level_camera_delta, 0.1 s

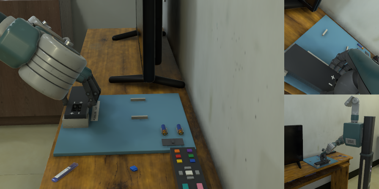R -177 467 1056, -1 100 2, 100 1 7, 52, tips 15 9 124, 21 76 125, 4 76 125, -13 76 122, -27 88 110. Base. Camera 516, 0 39 92, 100 1 0

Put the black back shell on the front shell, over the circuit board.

R500500500500500500499t500499500i500500500m500500500 B500500500
